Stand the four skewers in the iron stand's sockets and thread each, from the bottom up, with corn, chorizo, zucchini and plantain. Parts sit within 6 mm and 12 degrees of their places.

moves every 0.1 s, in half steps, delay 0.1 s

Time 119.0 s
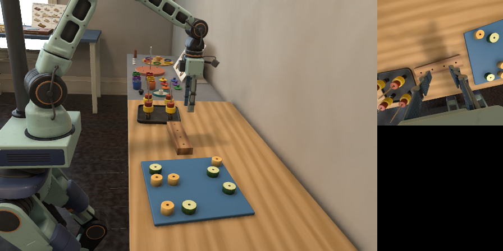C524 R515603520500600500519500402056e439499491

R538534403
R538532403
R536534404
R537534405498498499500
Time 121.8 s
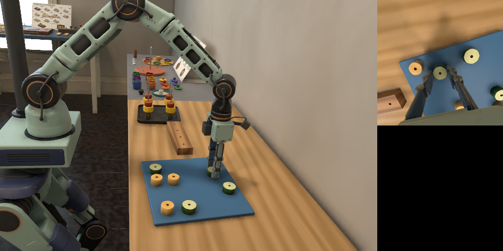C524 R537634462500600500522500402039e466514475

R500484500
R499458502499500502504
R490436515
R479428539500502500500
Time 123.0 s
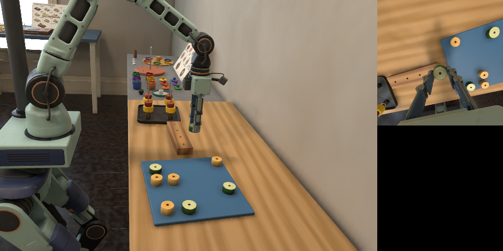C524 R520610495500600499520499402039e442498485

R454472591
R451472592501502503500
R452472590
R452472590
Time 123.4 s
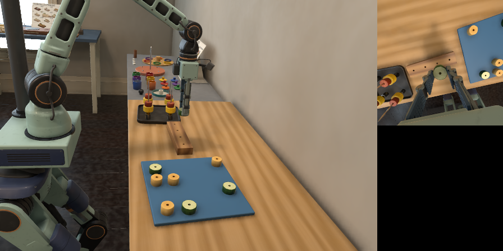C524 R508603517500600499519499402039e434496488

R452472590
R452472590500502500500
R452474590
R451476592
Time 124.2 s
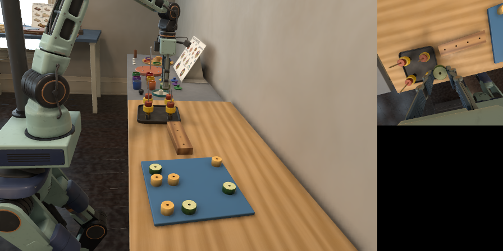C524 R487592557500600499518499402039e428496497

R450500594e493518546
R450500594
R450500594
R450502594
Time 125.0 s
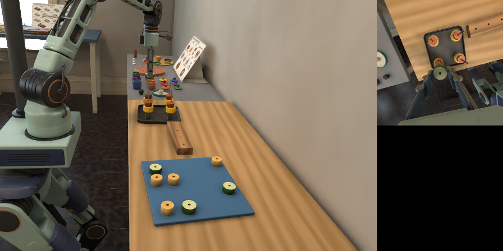C524 R467594594500600499516499401039e427506518

hold
hold
hold
R500514500
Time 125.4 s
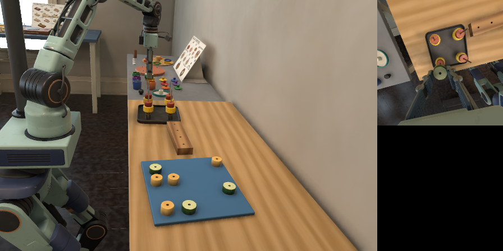C524 R467595595500600499516500401039e427506519

R500528500
R500540500
R500544500
R500558500
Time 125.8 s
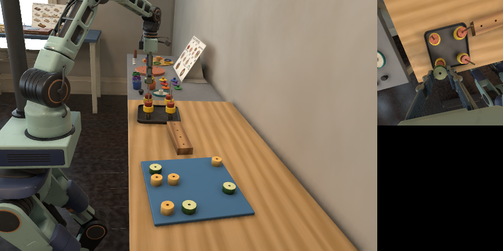C524 R467602595500600499516499401039e427507520

R500568500
R500556500
R500534500
R500516500
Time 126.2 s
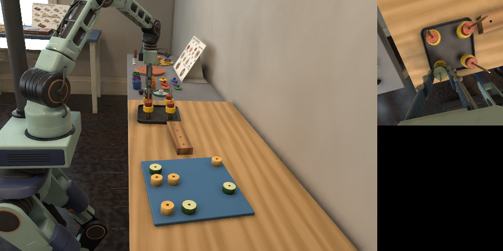C524 R467614595500600499516499401039e429510523

hold
hold
R500504500500500500517
hold
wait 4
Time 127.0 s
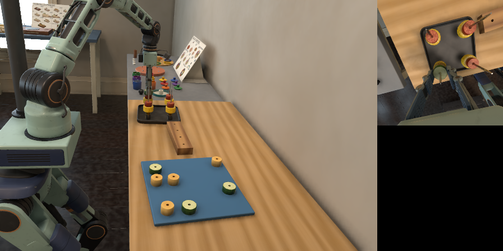C524 R467615594500600499516499401039e429510523

hold
hold
R500482500
R500454500
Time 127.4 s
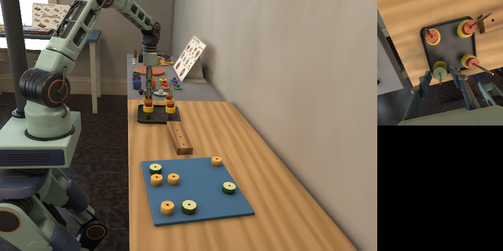C524 R467615594500600499516499401056e429510523

R503426495
R510410485
R521414461
R537436433
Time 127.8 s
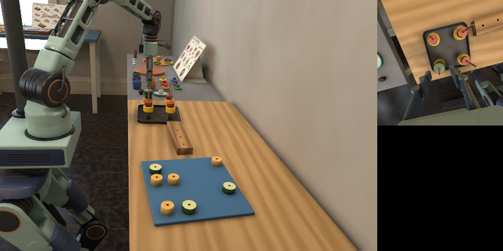C524 R468601593500600500516500401056e428506519

R546466414
R553488405
R552498403
R552500403
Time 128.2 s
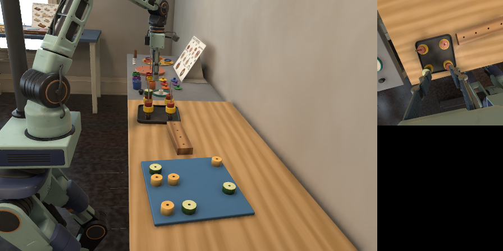C524 R475592579500600500516500401056e427500507

R551502405
R551508405
R553514405
R553518405
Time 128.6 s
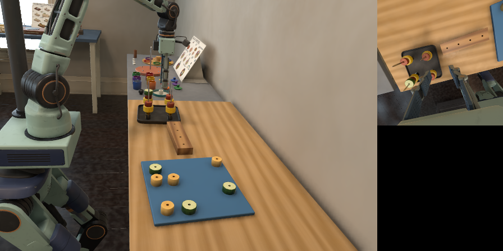C524 R488593555500600500516500401056e427496497

R551520405
R551522405
R550524406
R552526407
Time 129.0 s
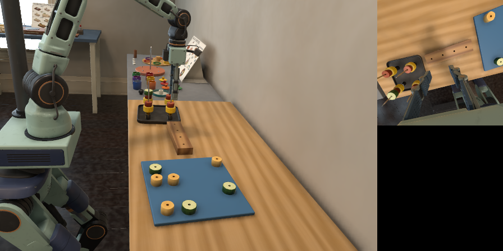C524 R499597534499600500516500401056e430495491

R550526406
R551526405
R550524406
R552526407e532512493
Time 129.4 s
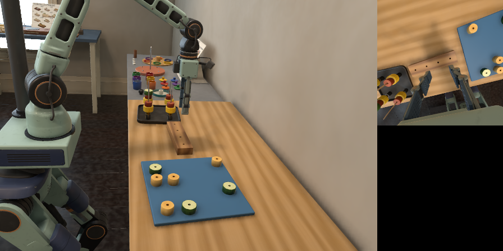C524 R510603513499600500516500401056e435496487

R552526407
R549526408
R551526405
R550526406
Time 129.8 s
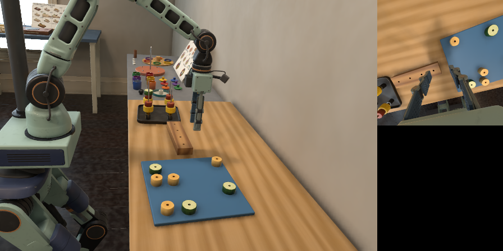C524 R522608492499600500516500401056e444499484

R551526409
R550526406
R549526408
R550526406
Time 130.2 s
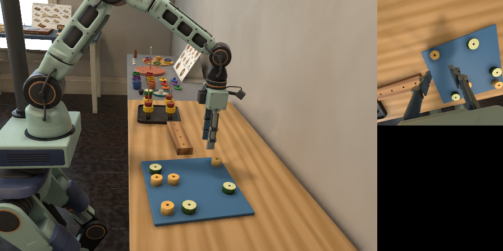C524 R533614472499600500516501401056e455505479

R549528408
R549530408
R544530419
R536528435
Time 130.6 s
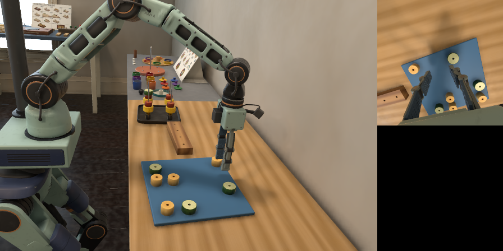C524 R543620451499600501516501401056e466514470

R522520459
R508508484
hold
hold
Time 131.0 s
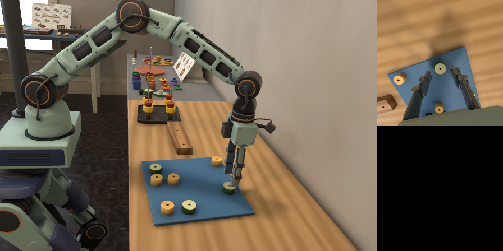C524 R549625441499600501516501401056e472520465

hold
R501522498
R501542498498498499500
R500546500
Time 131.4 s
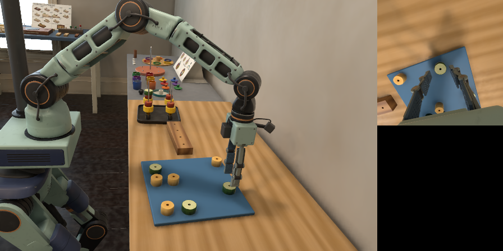C524 R549626441499600500516500401056e472521465

R499536502500500500500
R500520500
hold
hold
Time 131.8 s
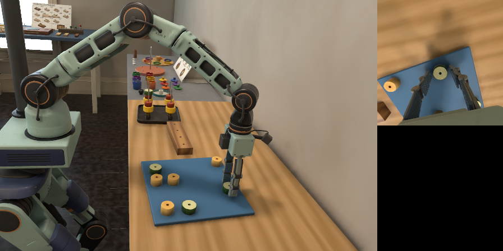C524 R548634441499600500517500401056e474524465

hold
R500500500500500500479
hold
hold
hold
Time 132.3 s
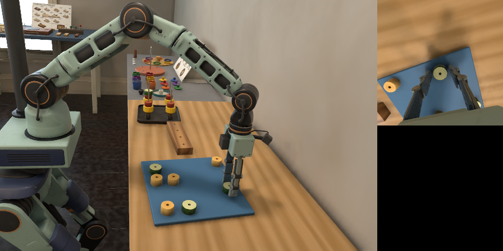C524 R549634441499600500517500401054e474524465

hold
hold
R500494500500500500491
R499470502
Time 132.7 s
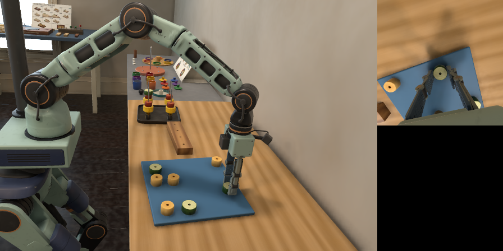C524 R549634441499600500517500401040e474524465

R499444506
R490430531
R478432558
R470446581
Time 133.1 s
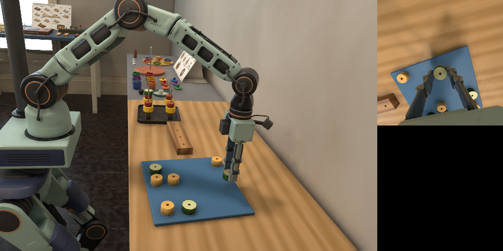C524 R547622446500600500517500401039e470518467

R466464593
R464474598
R463476600
R463476600
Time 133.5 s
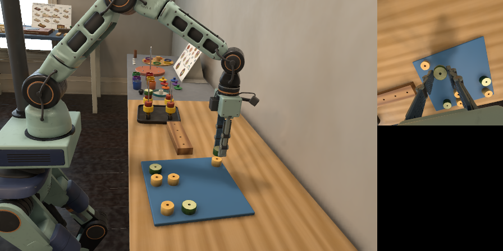C524 R540614466500600499517499401039e460509476

R465474601
R465474599e464480538
R465474601
R463476600
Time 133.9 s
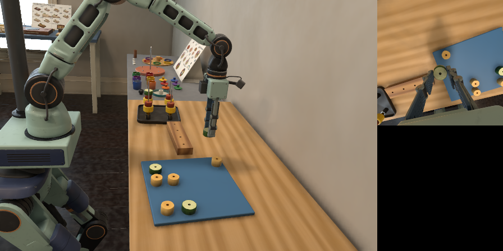C524 R532608488500600499517499401039e452504484

R463474600
R464474598
R465476599
R465476599
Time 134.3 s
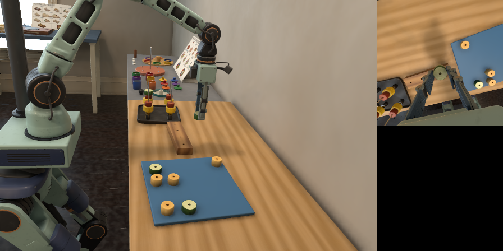C524 R525603508500600499517499401039e445501490

R465476599
R463474600
R463476600
R464478598
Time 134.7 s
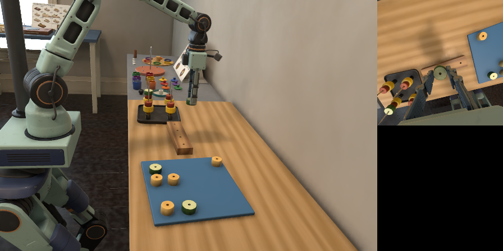C524 R517598530500600499517499401039e441500496

R465480599
R465482601
R462484602
R463488600
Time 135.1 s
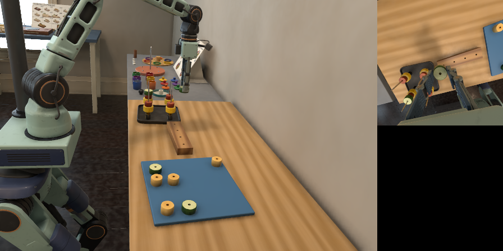C524 R509593552500600499517499401039e439502503

R464496602
R464500602
R464502602
R465502601
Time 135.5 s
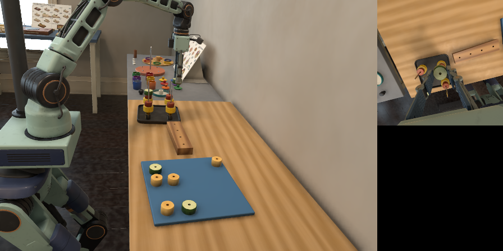C524 R501592574499600498517499401039e439508514

R464504596
R471512577
R480520555
R491514529
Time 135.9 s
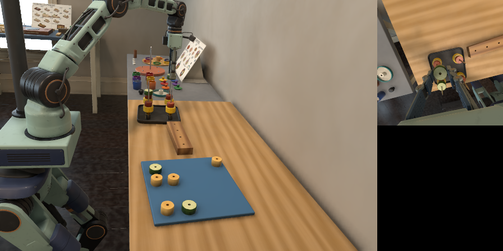C524 R493594596500600498517498401039e440518526

hold
hold
hold
hold
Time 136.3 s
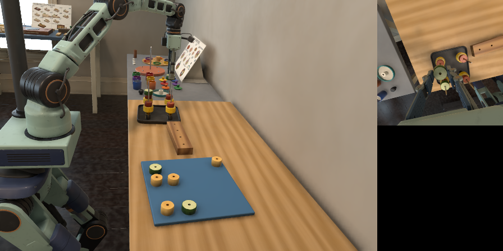C524 R492595598500600499517499401039e440520528

hold
R501514498
R501530498
R502540501
R502544501
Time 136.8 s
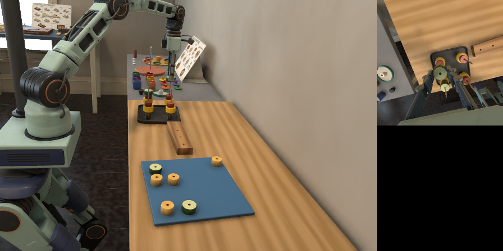C524 R492598598500600499517499401039e440520528

R500558500e496508509
R500566500
R500556500
R500536500
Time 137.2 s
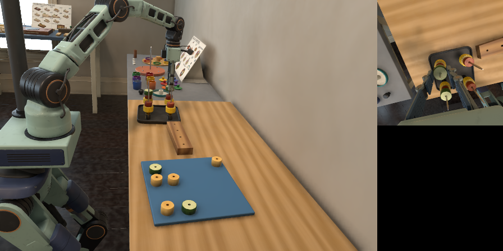C524 R492610598500600499517499401039e440522530

R500516500
hold
hold
R500504500500500500517
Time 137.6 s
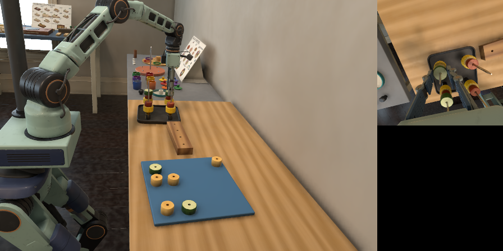C524 R492615598500600499517499401039e441523531

hold
hold
hold
hold
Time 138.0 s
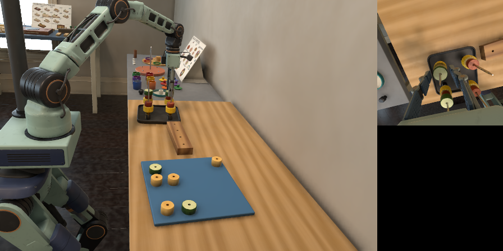C524 R492615598500600499517499401056e441523531

hold
R500484500
R500456500
R501426494
R502408481
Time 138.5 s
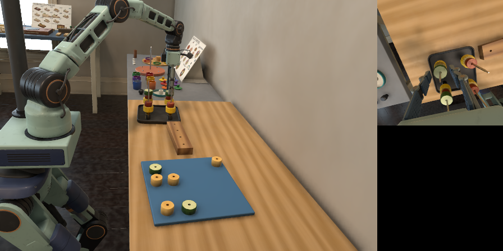C524 R492611598500600499517499401056e440522530

R505416458
R511438427
R515466405
R515486396
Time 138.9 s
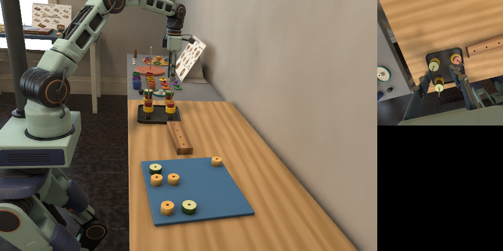C524 R494594589500600500517500401056e438513521

R516498394
R515500392
R514502393
R514506393
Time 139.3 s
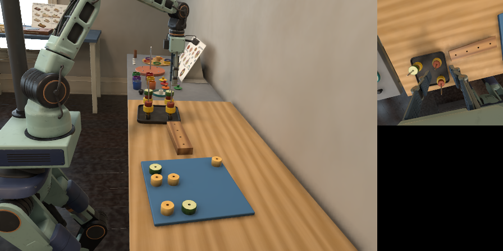C524 R497592565500600500517500401056e434502507

R516512394
R516516394
R515518396
R516520394
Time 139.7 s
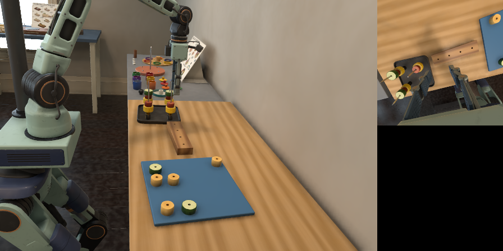C524 R500594545500600500517500401056e431496495

R516522394
R515522396
R515522396
R516522394
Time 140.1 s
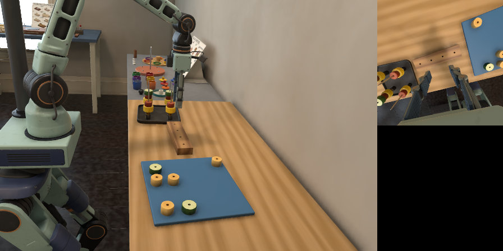C524 R503599519500600500517500401056e429494487

R516524394
R514524398
R515524396
R516524394
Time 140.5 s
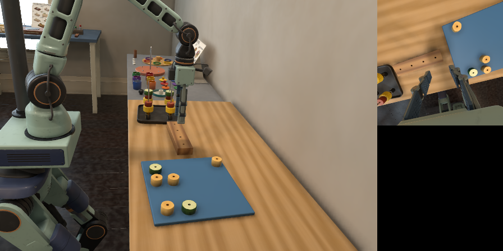C524 R506604496499600500517500401056e430493482

R515524396
R515524396
R515524396e528510487
R515522396e531512486
